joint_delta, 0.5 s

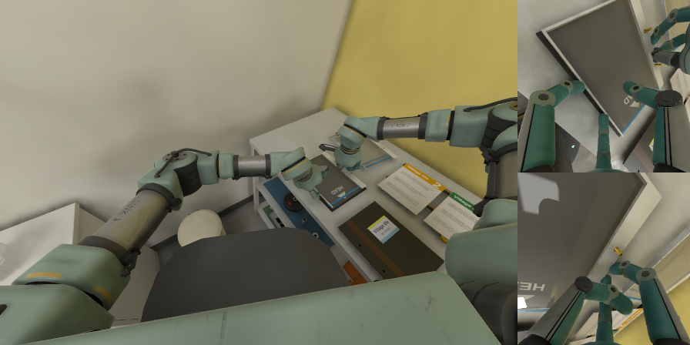R joints 100 55 -126 102 -135 83 -83, 505 -423 799, 15 -31 -94, 36 -86 35, 23, tips 0 28 100, 13 10 146, -11 10 146. L joints 71 -8 -92 88 -148 69 15, 440 -270 812, 24 -54 -81, 31 -75 59, 64, tips 0 40 146, 35 -20 147, -34 -20 147. Torso joints 309. Base. Head -8 51. Camera 102 -14 1338, 62 -9 -78, -14 -99 0

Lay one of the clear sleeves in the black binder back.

R486453515445526490477485t500500500i498496498m501496498 L502516508479512486484498t500500500i500504500m500505500 B500500500
